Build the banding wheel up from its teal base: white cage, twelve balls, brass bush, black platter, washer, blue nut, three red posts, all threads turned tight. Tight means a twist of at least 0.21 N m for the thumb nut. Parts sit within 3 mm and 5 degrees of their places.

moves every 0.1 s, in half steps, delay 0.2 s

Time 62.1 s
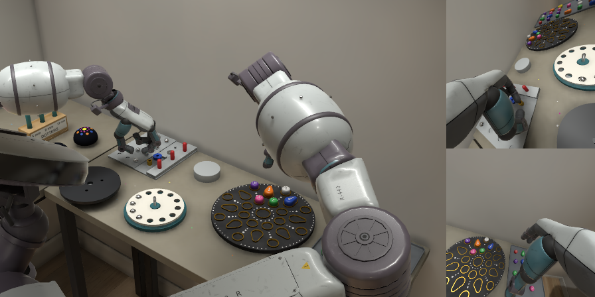C533 R543673513500600501580500560119t521486652i530630654m506630655e552635385 L439731596492600498401492485008t524462633i526422635m509446593e314669548

L494514566
L495526544
L496528521
L499522507
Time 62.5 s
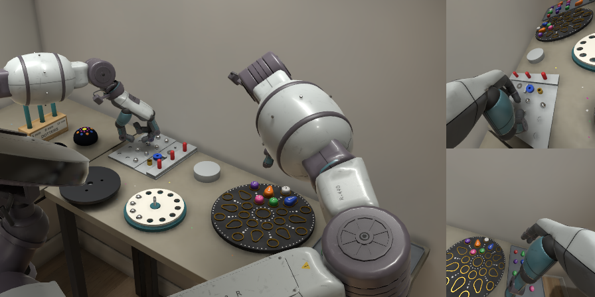C533 R543673513500600500580500560119t521486652i530630654m506630655e552635385 L436733613492600498401492485008t524462633i526422635m509446593e321664552

L498514501
hold
hold
hold
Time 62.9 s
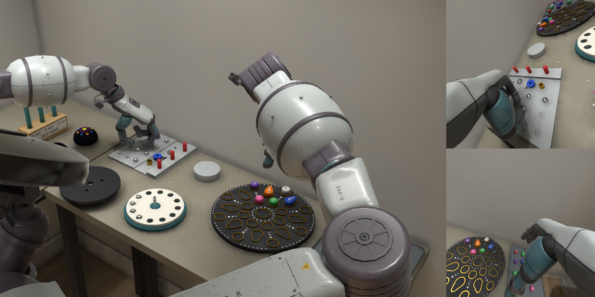C533 R543673513500600500580500560119t521486652i530630654m506630655e552636385 L436737615492600498401492485008t524462633i526422635m509446593e323664553

L502508495502498499500
L502518490
L501522491
L500520496
L501516497
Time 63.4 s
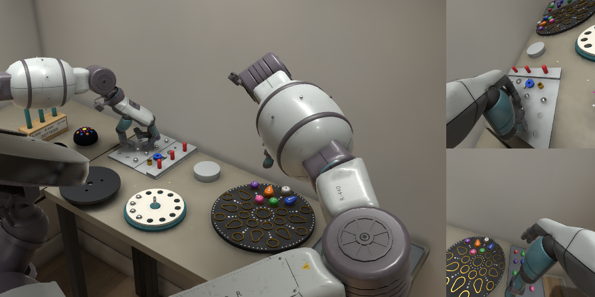C533 R543673513500600500580500560119t521486652i530630654m506630655e552636385 L436739614492600499402492484008t524462633i526422635m509446593e322664552

L502510499
hold
Li500499501
Lt500498500i500501501
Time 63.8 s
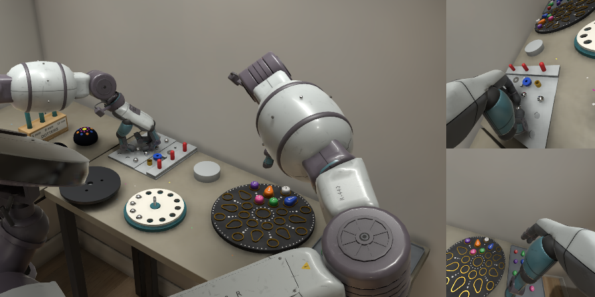C533 R543673513500600500580500560119t521486652i530630654m506630655e552636385 L437742613492600499402492484008t524462633i526422635m509446593e322665553

Lt500495500i500504501
hold
L497504499t500496500i501505500
Lt500501500i500500499
Lt500499499i500501499m500500497
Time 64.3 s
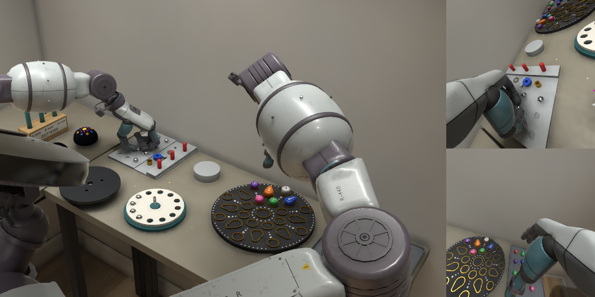C533 R543673513500600501580500560119t521486652i530630654m506630655e552636385 L437742613493600499402492484002t524458633i527426635m509446593e322665553

Lm500501496
L500500500t500497499i500502500
L500498500m500500496
L500494500i500503499m500500496
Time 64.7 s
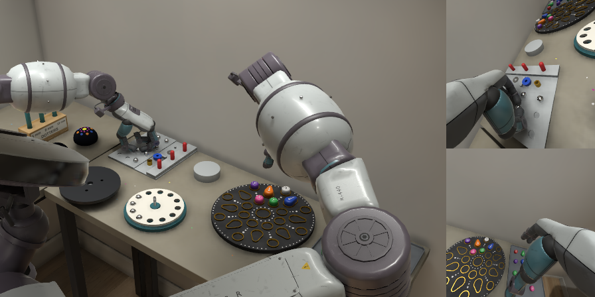C533 R543673513500600500580500560119t521486652i530630654m506630655e552636385 L436742613492600499402492484001t524458633i527427634m509446590e322665552

L500486500m500500496
L500476500m500500496
L501466497m500500496
L503450488m500499497
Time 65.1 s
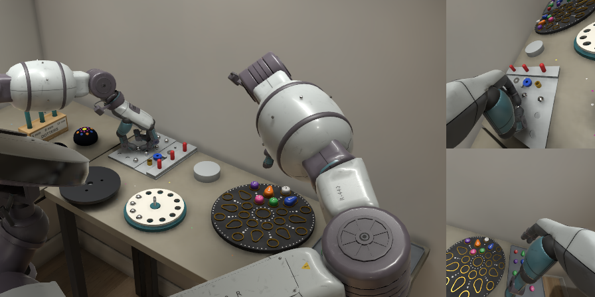C533 R543673513500600500580500560119t521486652i530630654m506630655e552636385 L436740613492600499402492484000t524457633i527427635m509446585e322665552

L507440471m500499498
L513454440
L520480409
L522496395
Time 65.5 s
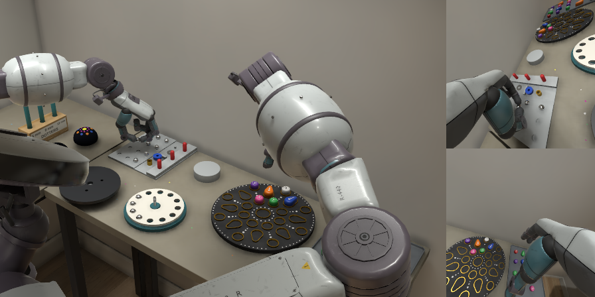C533 R543673513500600500580500560119t521486652i530630654m506630655e552636385 L438729608493600499402493484001t524457633i527427635m509445582e320665551

L524502394
L524502394
L524502394
L524502394
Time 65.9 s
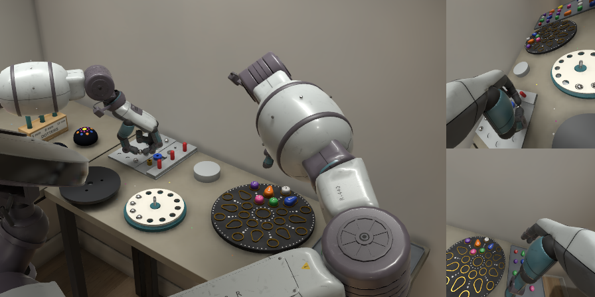C533 R543673513500600500580500560119t521486652i530630654m506630655e552636385 L442728589492600500402492484001t524457633i527427635m509445581e314669548

L524502394
L524502394
L522502395
L522502395
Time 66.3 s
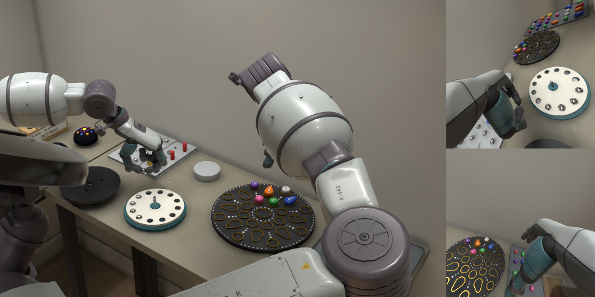C533 R543673513500600500580500560119t521486652i530630654m506630655e552636385 L448729563492600500402492484001t524457633i527427635m509445581e313670548

L523500396e526478515
L523500401e533474516
L520504411e538472516
L517506427e532474514
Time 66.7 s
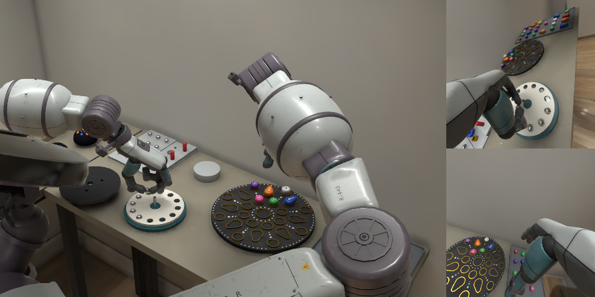C533 R543673513500600500580500560119t521486652i530630654m506630655e552636385 L453729540492600500402492484001t524457633i527427635m509445581e317666550

L513512444
L505518467
L503520488
L501514497
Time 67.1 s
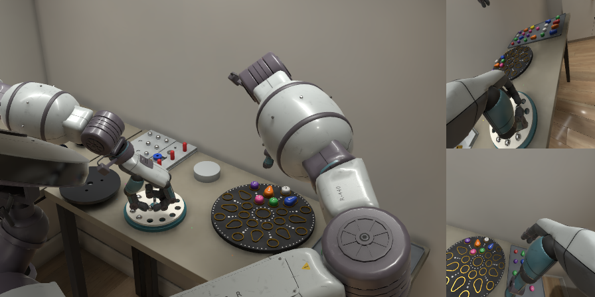C533 R543673513500600500580500560119t521486652i530630654m506630655e552636385 L457731525492600500402492484001t524457633i527427635m509445581e325660553

hold
hold
hold
L500508500
L501516502i501504499
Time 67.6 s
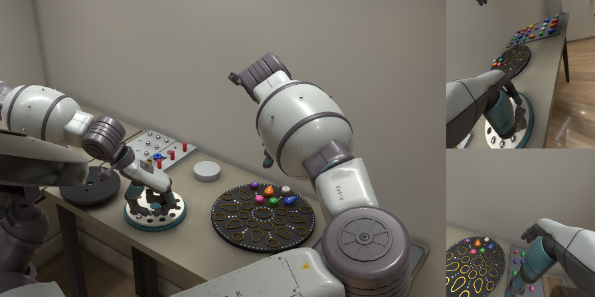C533 R543673513500600500580500560119t521486652i530630654m506630655e552636385 L457733524492600499402492484001t524457633i527427635m509445581e326659554

L501520502
L500518500
L500514500
L500508500t500498500
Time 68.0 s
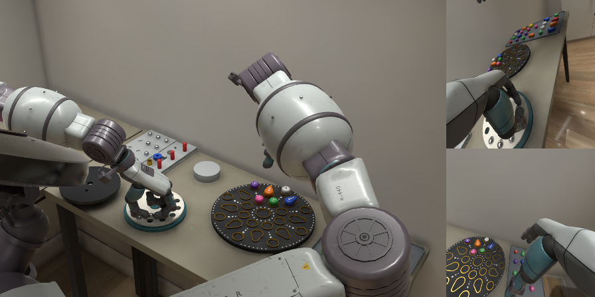C533 R543673513500600500580500560119t521486652i530630654m506630655e552636385 L457735525492600499402492484001t524458633i527427635m509445581e327660554

Lt500499500i500501500
Lt500501500i500499500
hold
Lt500501500i500498500
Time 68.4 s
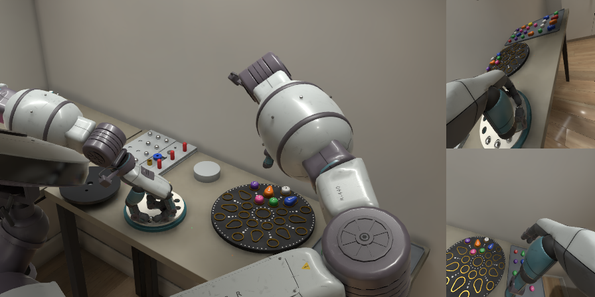C533 R543673513500600500580500560119t521486652i530630654m506630655e552636385 L457738525492600499402492484001t524458633i527428635m509445581e327660555

Lt500502500
Lt500503500i499496500
Lt500504500i499496500m500500501
Lt500502500i499496500m500501505
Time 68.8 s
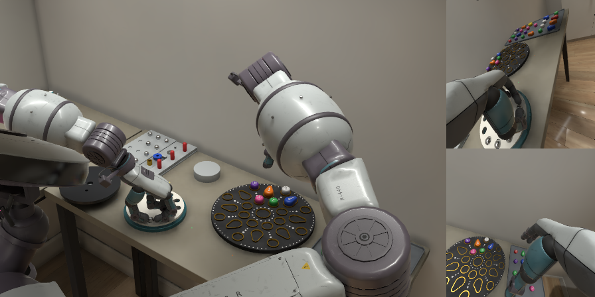C533 R543673513500600500580500560119t521486652i530630654m506630655e552636385 L457738525493600499402493484003t524459633i527426636m509445581e327660554

Lm500500507
L500498500m500500507
L500488500
L500476504m500500503
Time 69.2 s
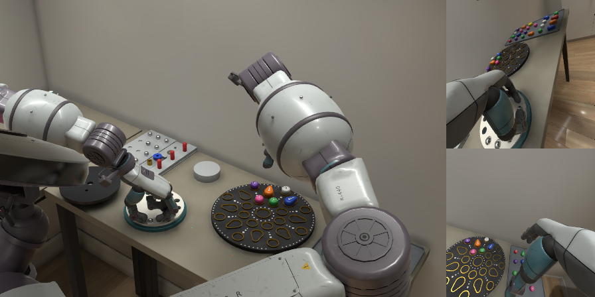C533 R543673513500600500580500560119t521486652i530630654m506630655e552636385 L457738525493600499402493484008t524462633i526422635m509446586e327660554

L496466521m500500503
L493462544
L490476574
L489492596
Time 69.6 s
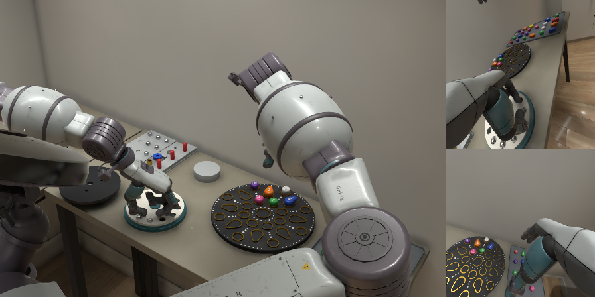C533 R543673513500600500580500560119t521486652i530630654m506630655e552636385 L457733527493600499402493484008t524462633i526421636m509446591e325660554

L487502606m499500501
L487502606
L486500604
L486500604
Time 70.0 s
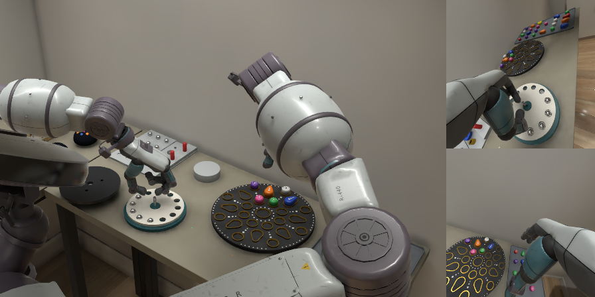C533 R543673513500600501580500560119t521486652i530630654m506630655e552636385 L454730545493600499402492484008t524462633i526421636m509446592e319665551

L486500604
L486502604
L487502606
L487502606
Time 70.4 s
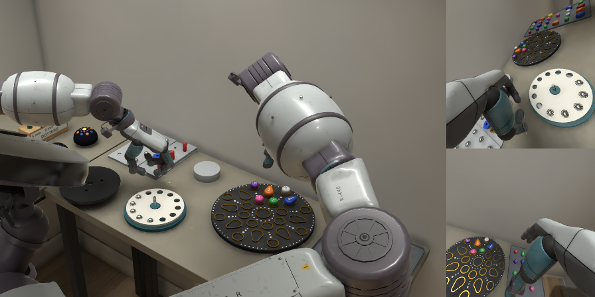C533 R543673513500600501580500560119t521486652i530630654m506630655e552636385 L451730568492600499402492484008t524462633i526421636m508446593e317666550

L488500603e521490513
L488500603
L486502604
L488500603
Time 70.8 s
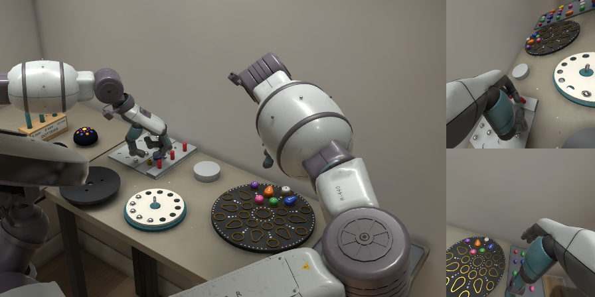C533 R543673513500600501580500560119t521486652i530630654m506630655e552635385 L448731588492600498402492484008t524462633i526421636m508446593e321664552

L487502597
L489504585
L492514567
L496524545
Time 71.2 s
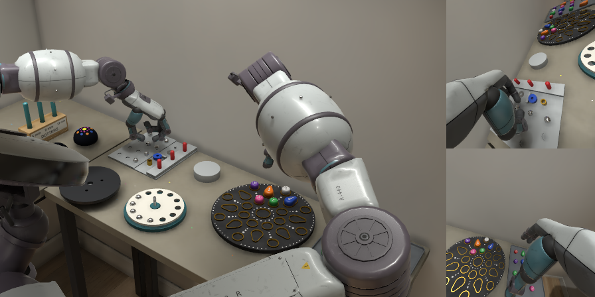C533 R543673513500600500580500560119t521486652i530630654m506630655e552635385 L445731613492600498402492484008t524462633i526421636m508446593e328659555

L497528523
L499524507
L500512500
hold
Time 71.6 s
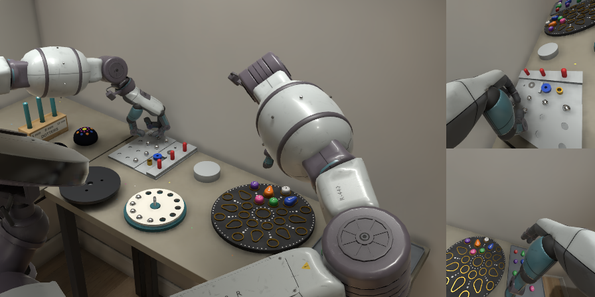C533 R543673513500600500580500560119t521486652i530630654m506630655e552635385 L443735624492600498402492484008t524462633i526421636m508446593e334658557

L500500500
hold
L500502500
L500510496
L499518494
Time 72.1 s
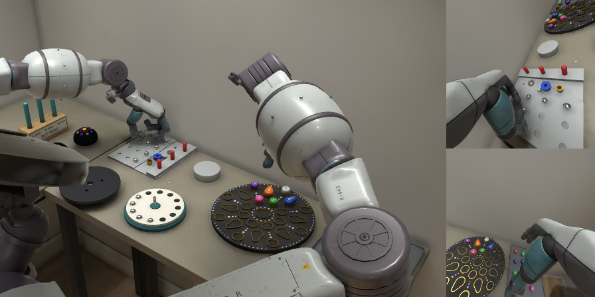C533 R543673513500600500580500560119t521486652i530630654m506630655e552635385 L443737624492600499402492484008t524462633i526421636m508446593e334658557

L499522494
L500522496
L499516498
L500510500
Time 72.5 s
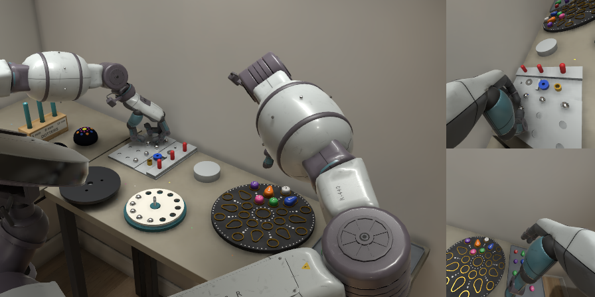C533 R543673513500600500580500560119t521486652i530630654m506630655e552635385 L443740623492600499402492484008t524462633i526421636m508446593e334659557

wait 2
Lt500499500i500501500
Lt500495500i500504500
hold
Li500504501
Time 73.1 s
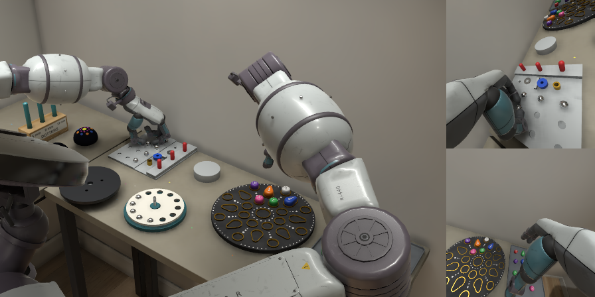C533 R543673513500600501580500560119t521486652i530630654m506630655e552635385 L443742623493600499402492484008t524462633i526422635m508446593e334659557

Lt500502500i500504501
Lt500501500i500501500
Lt500499499i500501499m501500496
Lt501496499i501502499
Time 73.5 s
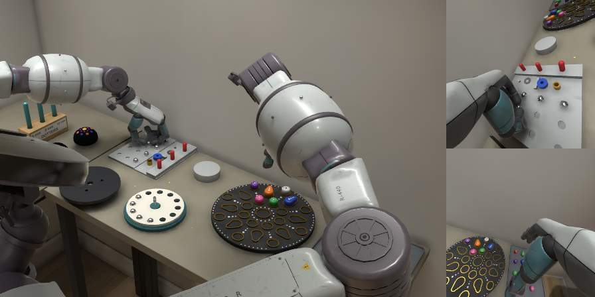C533 R543673513500600501580500560119t521486652i530630654m506630655e552635385 L443742623493600499402493484002t524458633i527426635m508446593e334659557

hold
L500502500i500502500m500500496
L500500500m500500496
L500494500t500497499i500503499m500500496
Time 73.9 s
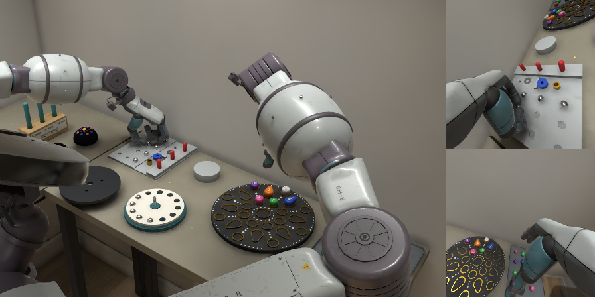C533 R543673513500600500580500560119t521486652i530630654m506630655e552635385 L443742623492600499402492484001t524458633i527427634m509446589e334659557

L500488500m500500496
L500478500m500500496
L498466496
L500448485m500499498
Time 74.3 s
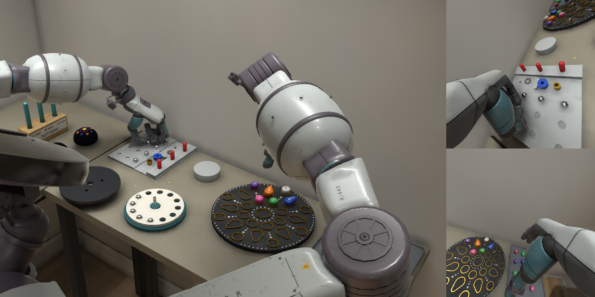C533 R543673513500600500580500560119t521486652i530630654m506630655e552635385 L443741623492600499402492484001t524457633i527427635m509446584e334659557

L504438468
L507454436
L512482406
L512498392
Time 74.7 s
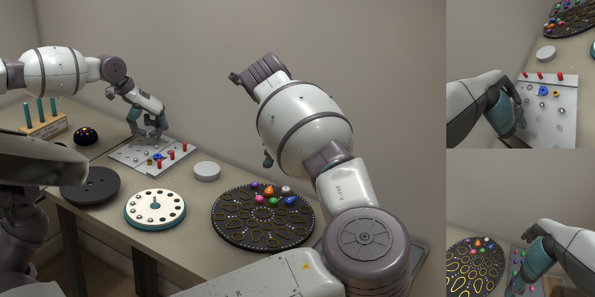C533 R543673513500600500580500560119t521486652i530630654m506630655e552635385 L444731620492600499402492484001t524457633i527427635m509445581e330658556

L513500390
L513502388
L513502388
L513500390
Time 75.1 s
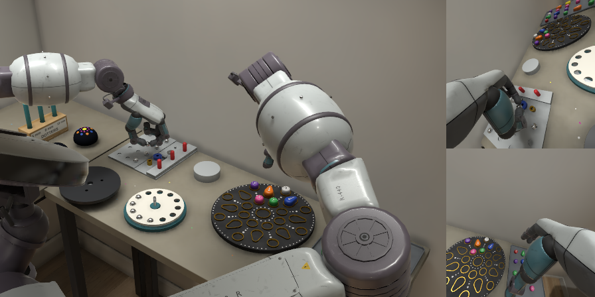C533 R543673513500600500580500560119t521486652i530630654m506630655e552636385 L446728598492600500402492484001t524457633i527427635m509445581e321662552

L512500392
L512502397
L512502406
L508506423
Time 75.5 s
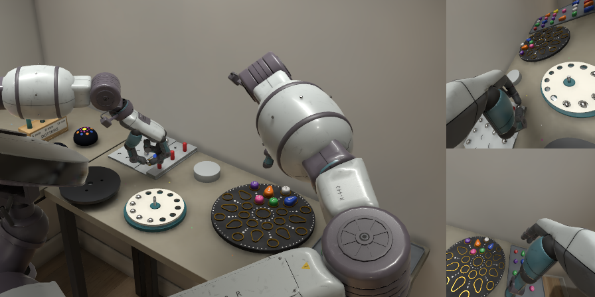C533 R543673513500600500580500560119t521486652i530630654m506630655e552635385 L449728574492600500402492484001t524457633i527427635m509445581e317666550

L507512440
L505518465
L501520487
L499514498
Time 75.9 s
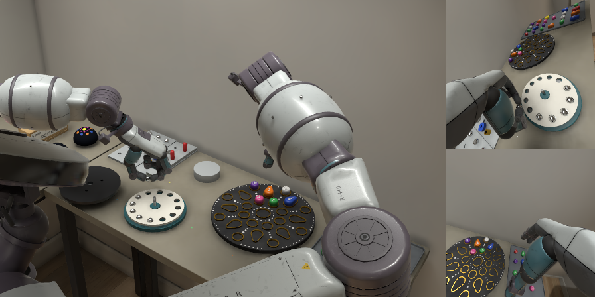C533 R543673513500600500580500560119t521486652i530630654m506630655e552635385 L451729557492600500402492484001t524457633i527427635m509445581e316666550

hold
hold
hold
L500508500
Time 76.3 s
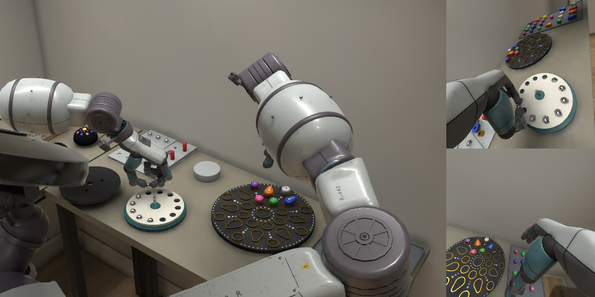C533 R543673513500600500580500560119t521486652i530630654m506630655e552635385 L452732554492600499402492484001t524457633i527427635m509445581e317667550

L499516498
L497520499
L498518501498502501500e502506504
L500514500e503504503
L500510500500500500500t500498500e502502504
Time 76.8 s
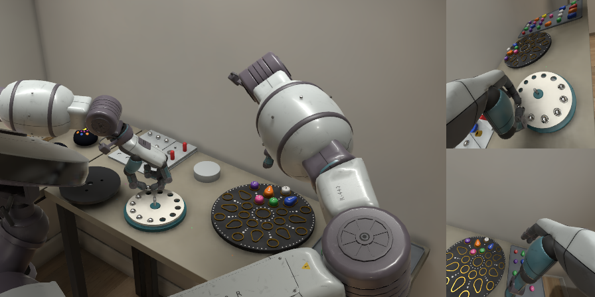C533 R543673513500600500580500560119t521486652i530630654m506630655e552635385 L452735554492600499402492484001t524457633i527427635m509445581e317667550

Lt500499500i500501500e500502500
Lt500501500i500499500
hold
Lt500501500i500499500
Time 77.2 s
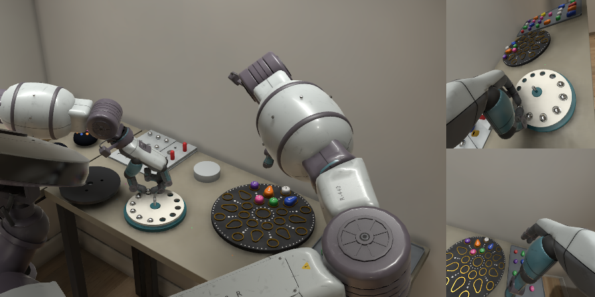C533 R543673513500600500580500560119t521486652i530630654m506630655e552636385 L451738554492600499402492485001t524458633i527427635m509445581e317668550

Lt500504500i499496500m500501504
Li499495500m500500507
Lm500501509
Lm500500507
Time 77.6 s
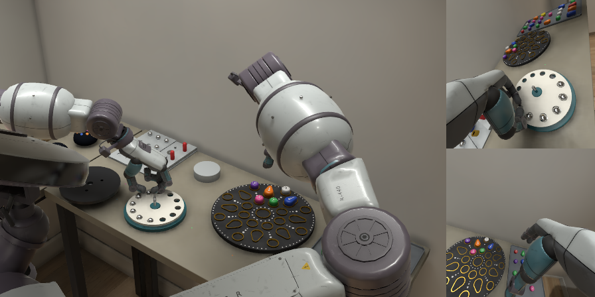C533 R543673513500600500580500560119t521486652i530630654m506630655e552636385 L451737554492600499402492484003t524459633i527426635m509445582e317668550

Lm500500505
L500498500
L500490500
L499478503
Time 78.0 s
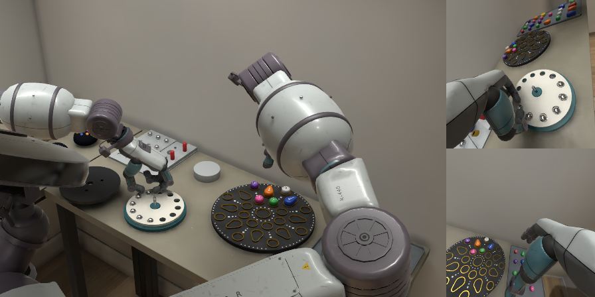C533 R543673513500600500580500560119t521486652i530630654m506630655e552636385 L451737554492600499402492484008t524462633i526421635m509446591e317668550

L496466515500496500500
L490462533500494500500
L480474559500492500500
L472492582501488502500
